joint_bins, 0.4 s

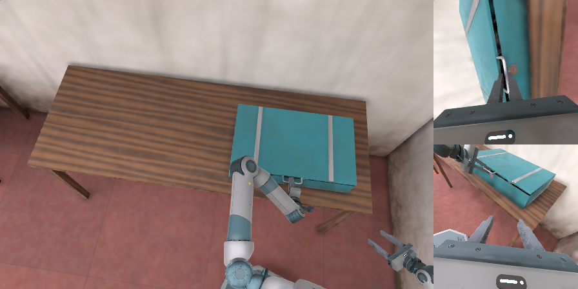R joints 91 82 -103 126 102 -30 -25, 536 -278 1017, 43 66 -62, 84 -54 0, 69. L joints 94 26 -125 125 27 -95 41, 644 181 937, 78 26 -57, -54 -18 -82, 14. Torso joints 731. Base. Camera -46 286 2601, 38 19 -91, 46 -89 1

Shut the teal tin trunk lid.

128 128 128 128 128 128 128 138 122 126 126 125 122 126 131 25 128 128 128 128
